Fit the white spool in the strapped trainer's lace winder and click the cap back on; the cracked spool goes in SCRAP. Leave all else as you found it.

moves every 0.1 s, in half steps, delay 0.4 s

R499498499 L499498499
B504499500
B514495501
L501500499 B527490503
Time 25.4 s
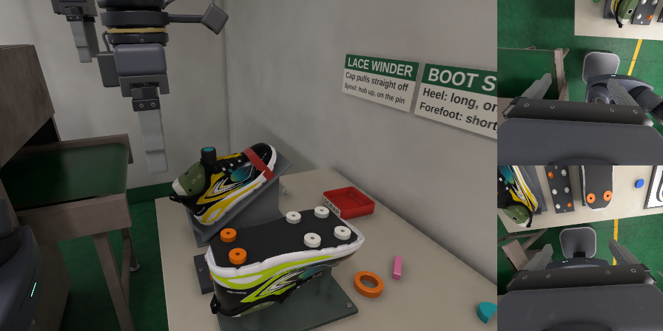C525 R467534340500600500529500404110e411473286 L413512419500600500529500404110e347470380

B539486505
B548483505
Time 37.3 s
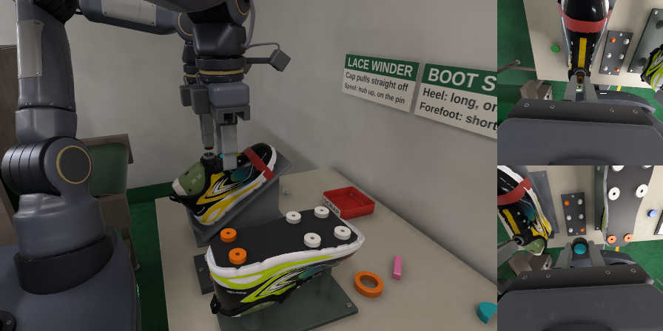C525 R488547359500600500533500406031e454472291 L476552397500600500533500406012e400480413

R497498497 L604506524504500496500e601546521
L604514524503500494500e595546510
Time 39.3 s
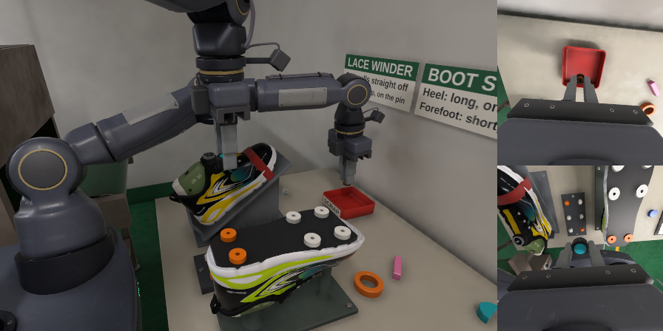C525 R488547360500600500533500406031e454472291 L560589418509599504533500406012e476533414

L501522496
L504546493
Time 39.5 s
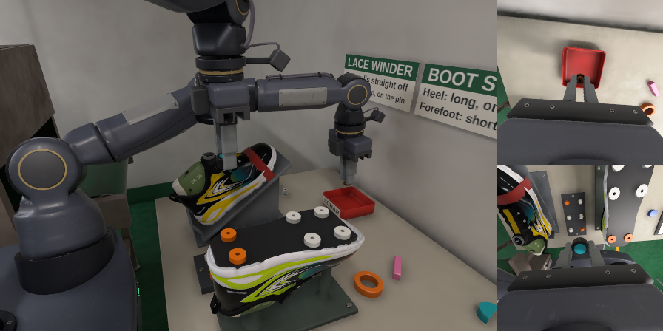C525 R488547359500600500533500406031e454472291 L560589419510599504533500406012e476533414

L504556493
L500550494e503532508
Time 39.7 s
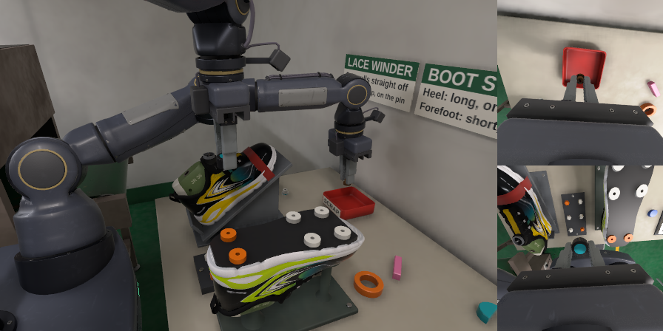C525 R488547360500600500533500406031e454472291 L560589419510599504533500406012e476533414

L498544496
L499538499499500499513
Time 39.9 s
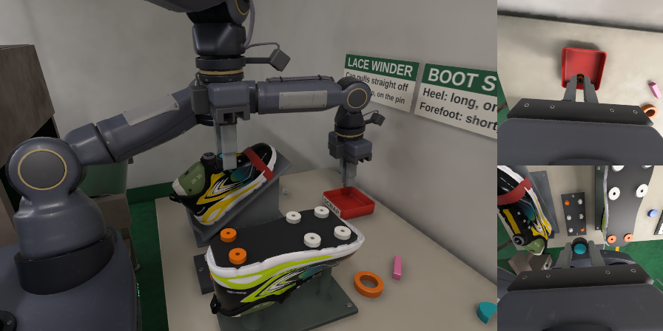C525 R488547359500600500533500406031e454472291 L560593418510599504533500406012e476534414

L500522497
L499506499
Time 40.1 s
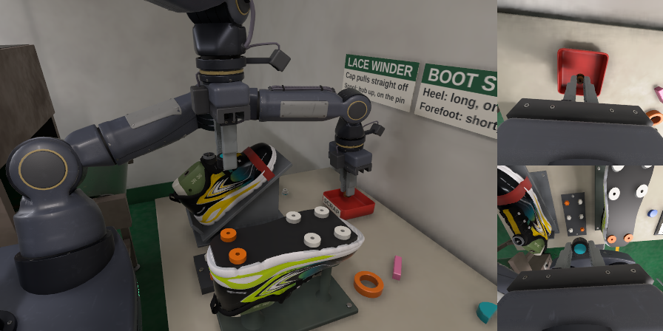C525 R488547360500600500533500406031e454472291 L561599418510599504533500406012e477536414

hold
hold
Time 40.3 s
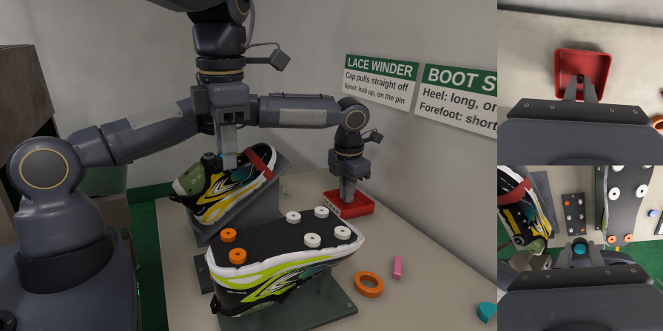C525 R488547360500600500533500406031e454472291 L561603418510599503533500406012e477540415

hold
hold
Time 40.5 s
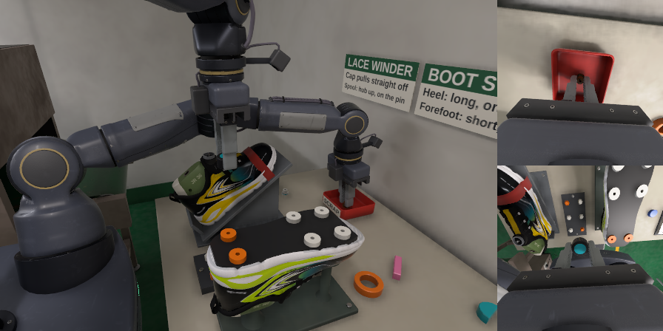C525 R488547360500600500533500406031e454472291 L561605417510599503533499406012e477541416

hold
L499470499
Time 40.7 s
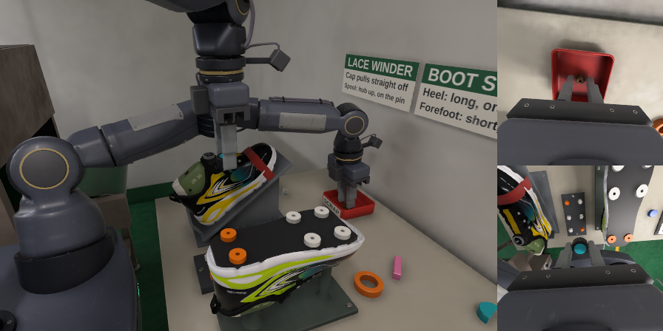C525 R488547360500600500533500406031e454472291 L561606417510599503533499406025e477541416

L497442500500500500504
L490422502
L479416505501502501514
L457422520500506503500
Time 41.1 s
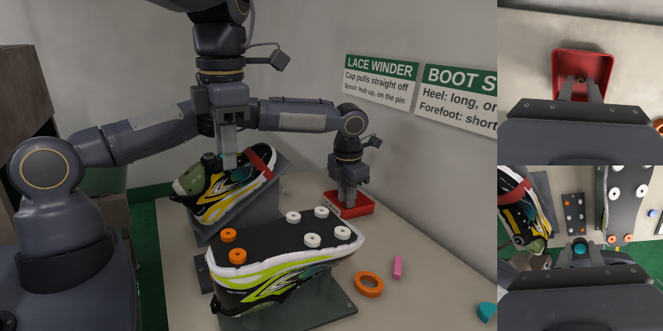C525 R488547360500600500533500406031e454472291 L561606417510599503533499406025e477541416

L434442532499510504500
L418466541499510507500e435466563
